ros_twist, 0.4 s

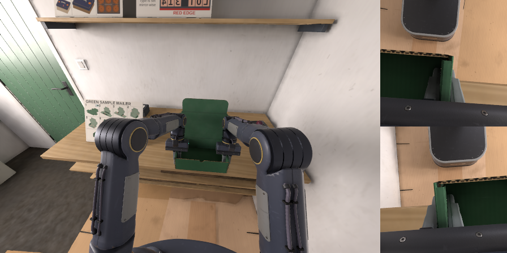R 467 -124 952, -36 0 -93, -2 100 1, 9. L 464 126 953, -36 0 -93, -1 100 0, 9. Base. Camera 60 22 1507, 79 7 -61, 10 -100 1

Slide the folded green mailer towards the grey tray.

right_twist: {linear: {x: 0.000, y: 0.000, z: 0.083}, angular: {x: 0.00, y: 0.00, z: 0.00}}
right_gripper: {position: 0.008}
left_twist: {linear: {x: 0.000, y: 0.000, z: 0.085}, angular: {x: 0.00, y: 0.00, z: 0.00}}
left_gripper: {position: 0.000}
cmd_vel: {linear: {x: 0.000, y: 0.000}, angular: {z: 0.000}}
